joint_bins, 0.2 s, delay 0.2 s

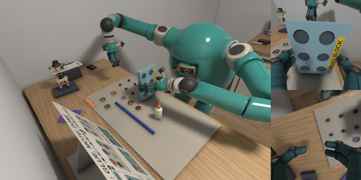R joints 103 97 -58 118 109 -97 -27, 424 -322 117, -1 0 -100, 24 97 0, 42, tips 0 -31 129, 12 29 131, -12 29 131. L joints 84 68 -57 129 -75 26 -115, 396 -41 102, 0 -93 -36, -100 0 0, 106, tips 0 63 147, 12 -60 147, -12 -60 147. Torso joints 382. Base. Camera 880 442 557, -51 -63 -59, -75 66 -5

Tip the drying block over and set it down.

128 128 128 128 128 128 128 85 128 128 128 128 128 128 128 128 128 118 125 134 127 134 125 115 184 128 128 128 128 128 128 128 128 128 128 128 128 128
